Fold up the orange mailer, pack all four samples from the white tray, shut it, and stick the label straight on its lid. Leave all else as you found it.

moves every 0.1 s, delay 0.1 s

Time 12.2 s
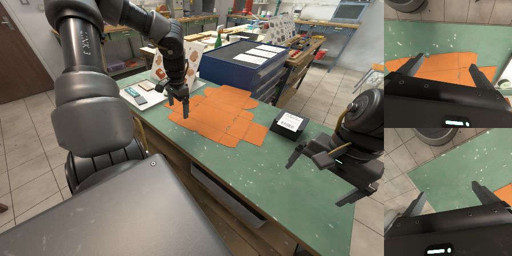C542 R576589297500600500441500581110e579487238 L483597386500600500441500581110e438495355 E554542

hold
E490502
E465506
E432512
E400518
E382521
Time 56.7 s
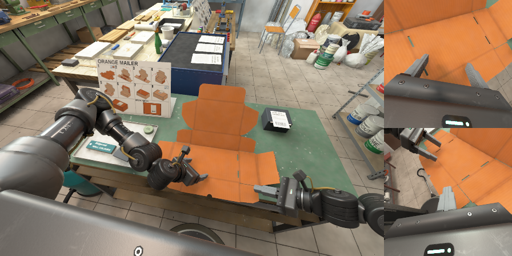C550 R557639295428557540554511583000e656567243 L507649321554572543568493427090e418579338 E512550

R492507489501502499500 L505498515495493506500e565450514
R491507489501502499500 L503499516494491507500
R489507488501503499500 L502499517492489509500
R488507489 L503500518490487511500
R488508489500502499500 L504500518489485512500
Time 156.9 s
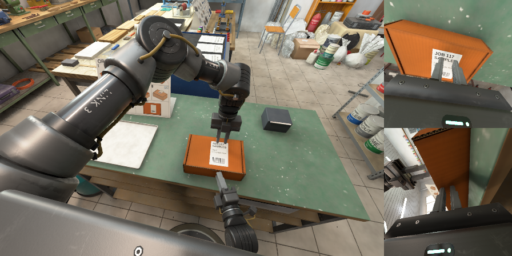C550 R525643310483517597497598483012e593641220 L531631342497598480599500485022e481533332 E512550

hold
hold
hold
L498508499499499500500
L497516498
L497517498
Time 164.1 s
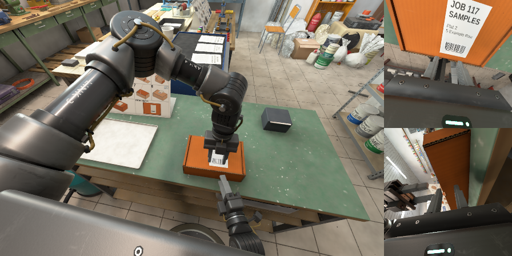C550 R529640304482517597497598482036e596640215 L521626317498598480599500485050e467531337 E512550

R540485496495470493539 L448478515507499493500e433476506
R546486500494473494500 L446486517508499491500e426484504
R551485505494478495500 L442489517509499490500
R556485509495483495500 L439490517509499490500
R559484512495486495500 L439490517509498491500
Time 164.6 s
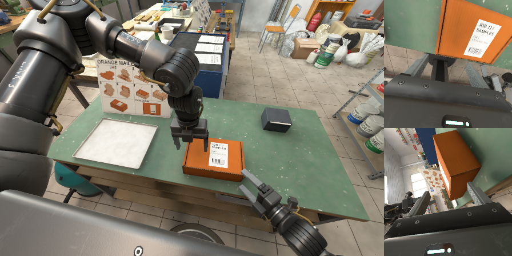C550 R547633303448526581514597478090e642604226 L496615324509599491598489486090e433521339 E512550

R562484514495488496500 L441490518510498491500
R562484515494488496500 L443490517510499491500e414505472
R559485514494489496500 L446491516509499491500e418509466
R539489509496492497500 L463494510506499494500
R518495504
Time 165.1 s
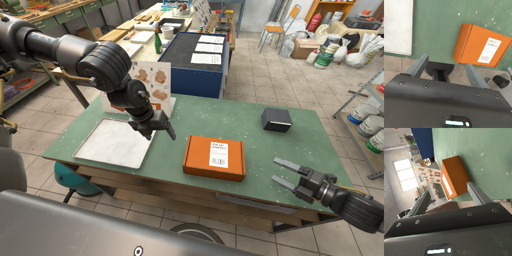C550 R576625309435536567526593475090e657568221 L468610332525596508596476486090e393522328 E512550

L498500501
L503500501
hold
hold
hold
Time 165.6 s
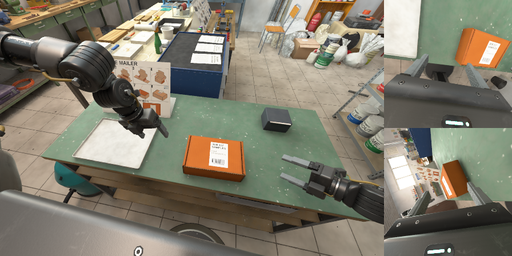C550 R580624310433538564527593474090e657566220 L464610333527596510596474486090e387524325 E512550

R497499500 L499500500
R498500500 L500500500
hold
hold
hold
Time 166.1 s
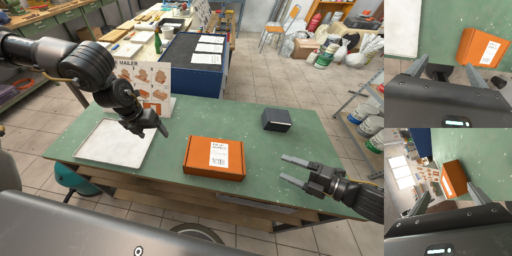C550 R580624310433538564527593474090e658566220 L464610333527596510596474486090e387524325 E512550

hold
hold
hold
hold
hold
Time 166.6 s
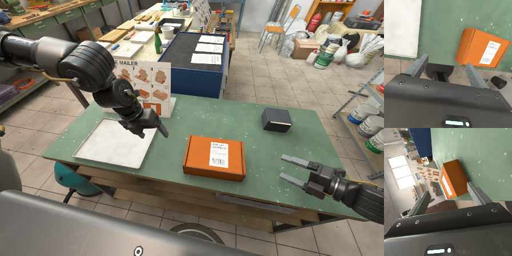C550 R580624310433538564527593474090e658566220 L464610333527596510596474486090e387524325 E512550

hold
hold
hold
hold
hold
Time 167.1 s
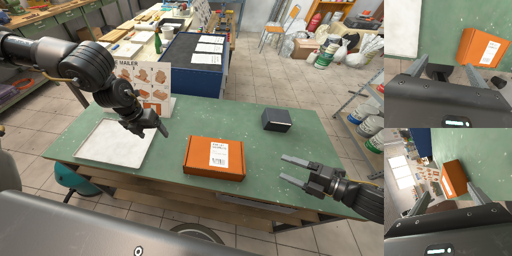C550 R580624310433538564527593474090e658566220 L464610333527596510596474486090e387524325 E512550

hold
hold
hold
hold
hold
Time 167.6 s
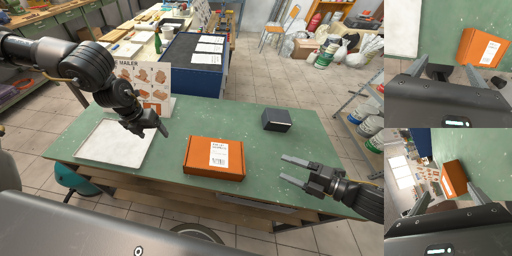C550 R580624310433538564527593474090e658566220 L464610333527596510596474486090e387524325 E512550

done
